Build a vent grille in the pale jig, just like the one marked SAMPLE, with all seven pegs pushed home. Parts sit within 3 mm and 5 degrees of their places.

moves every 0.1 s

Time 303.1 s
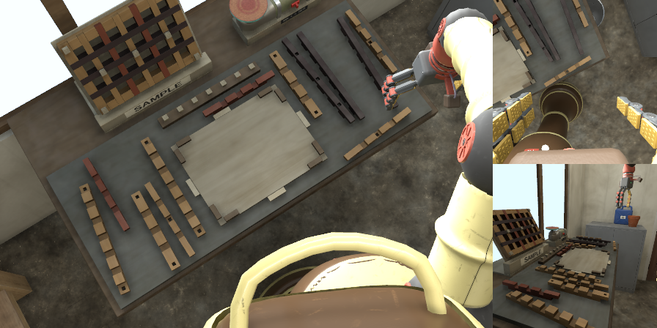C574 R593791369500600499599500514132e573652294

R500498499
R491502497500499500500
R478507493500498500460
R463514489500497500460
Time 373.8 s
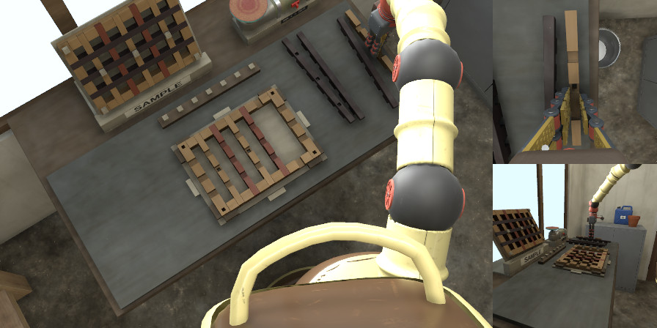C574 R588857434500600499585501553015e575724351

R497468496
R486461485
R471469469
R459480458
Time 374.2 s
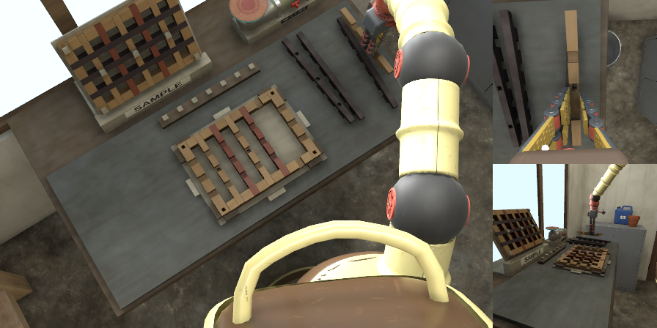C574 R580844426500600500585500553015e572709346

R454488453
R453494451
R453495452
R453497451
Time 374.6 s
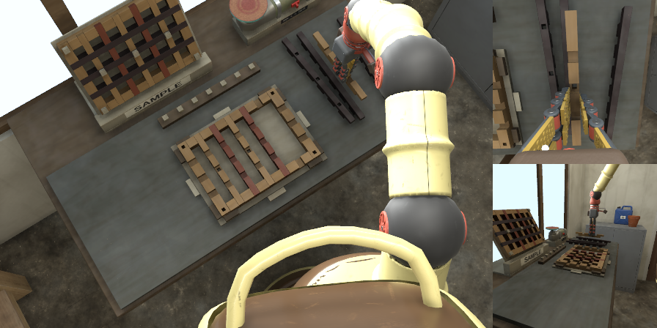C574 R560842406501600500585499553015e561694337

R453499450
R452500450
R452500451
R453502452
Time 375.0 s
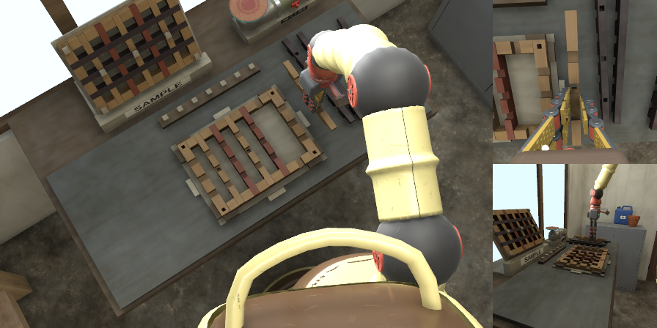C574 R540842386501600500585499553015e549686329

R456504453
R461506458
R468506466
R479508477
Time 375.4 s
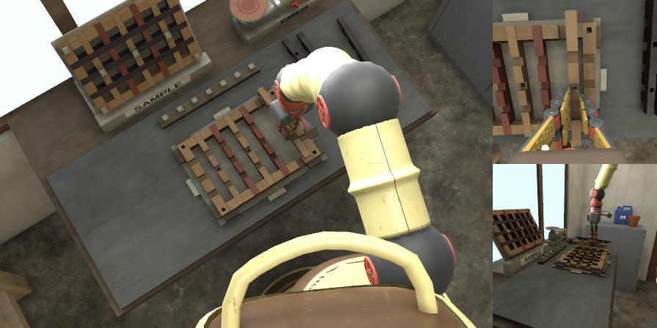C574 R524845370501600500585499553015e539683322

R489509487
R497506495
R500501499
R501498500
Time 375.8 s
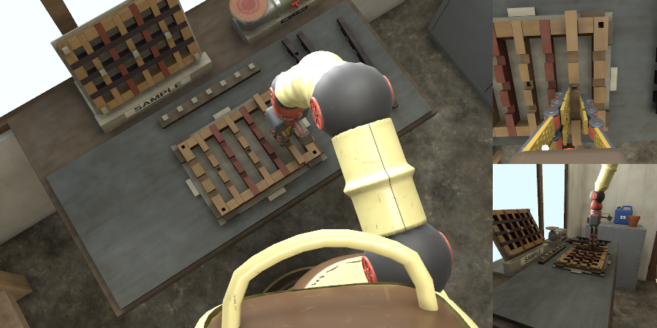C574 R522848368500600499585500553015e536685322

hold
R501498499500499500500
hold
R501502500
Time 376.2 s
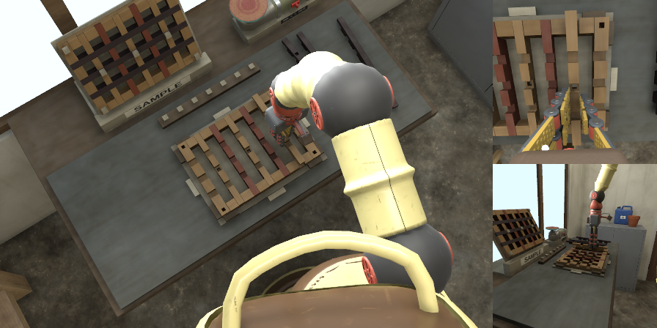C574 R522848368500600499584500554015e536685322

R501509500
R501512499500500501500
R501509499
R500505499
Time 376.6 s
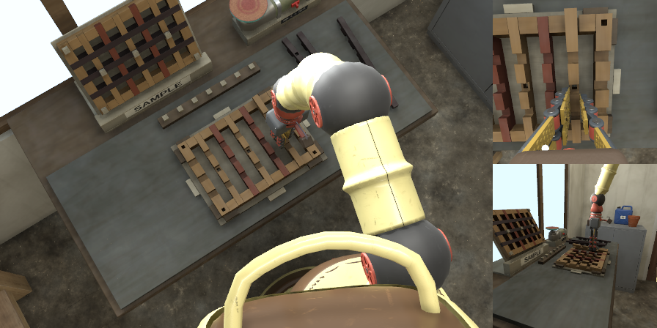C574 R522852368499600500584501554016e536688324

R501503498
hold
R502500500
R502499500
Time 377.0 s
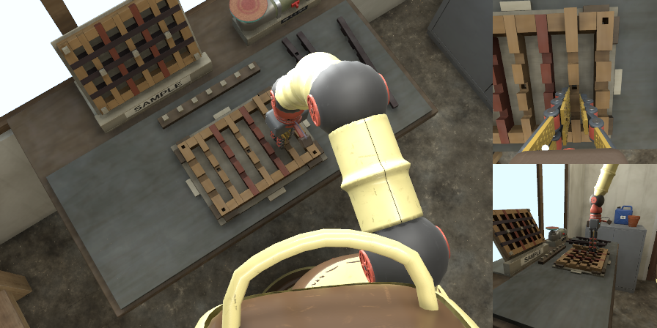C574 R523853368500600499584501554015e536689325

R501500500
R500502499
R500504499
R501504499
